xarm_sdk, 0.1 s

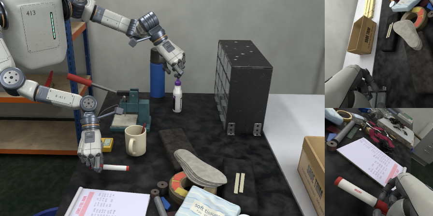R 548 -66 783, 10 9 -99, 74 -67 2, 6, tips 18 31 106, 18 61 108, 7 44 63, -10 41 57, -22 41 52. L 519 307 1018, -10 33 -94, -99 1 11, 11, tips 18 -28 107, 17 -66 107, 7 -44 74, -10 -40 66, -21 -39 59. Camera 1352 -550 1473, -65 62 -44, 69 72 1
right.set_servo_cartesian([548.2, -66.1, 783.4, 178.9, -7.6, 47.8])
right.set_gripper_position(55)
right.move_thumb(17.7, 31.2, 106.4)
right.move_index(17.9, 60.9, 108.1)
right.move_middle(6.7, 43.9, 63.4)
right.move_ring(-9.6, 40.9, 57.3)
right.move_little(-21.6, 40.7, 51.9)
left.set_servo_cartesian([518.9, 307.4, 1018.1, 173.6, 19.0, -92.7])
left.set_gripper_position(100)
left.move_thumb(17.8, -28.3, 106.7)
left.move_index(17.5, -65.7, 107.4)
left.move_middle(6.6, -43.6, 74.1)
left.move_ring(-10.0, -40.2, 65.8)
left.move_little(-21.1, -39.4, 59.3)

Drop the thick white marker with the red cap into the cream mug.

right.set_servo_cartesian([548.0, -64.5, 804.9, 175.2, -4.1, 54.4])
right.set_gripper_position(0)
right.move_thumb(17.9, 34.6, 104.2)
right.move_index(19.0, 53.6, 104.7)
right.move_middle(6.7, 44.3, 62.7)
right.move_ring(-10.1, 41.7, 56.5)
right.move_little(-21.5, 41.5, 51.1)
left.set_servo_cartesian([518.9, 307.5, 1018.1, 173.6, 19.0, -92.7])
left.set_gripper_position(101)
left.move_thumb(17.7, -28.4, 106.7)
left.move_index(17.4, -65.6, 107.3)
left.move_middle(6.6, -43.7, 73.5)
left.move_ring(-10.0, -40.2, 65.7)
left.move_little(-21.6, -39.1, 59.5)
